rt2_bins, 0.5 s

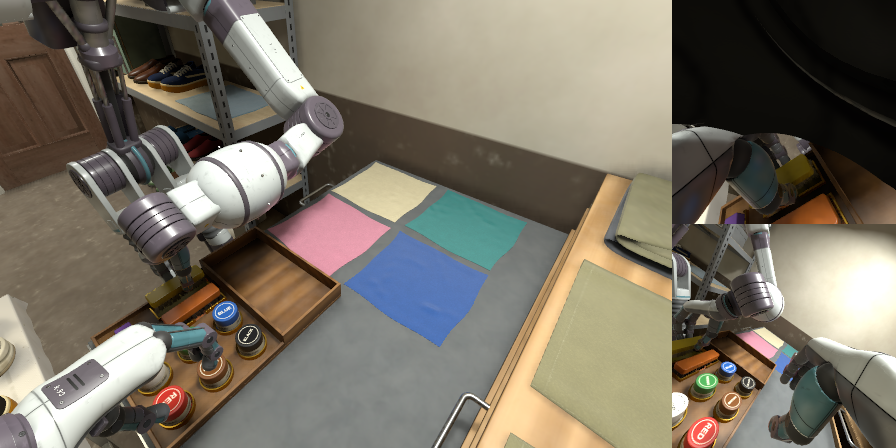R 530 -354 191, 2 34 -94, 6 94 34, 54, tips 22 21 153, 30 95 154, 6 96 155. L 262 -181 64, 0 -1 -100, 98 -20 0, 29, tips 22 -32 153, 30 -81 155, 6 -81 154. Base. Camera 804 -412 606, -39 66 -64, 87 50 -2

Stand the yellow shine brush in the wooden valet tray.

0 128 128 128 128 128 128 138 128 128 128 128 128 128 128 128 128 129 128 122 128 128 128 226 129 128 128 128 129 127 128 128 128 128 128 128
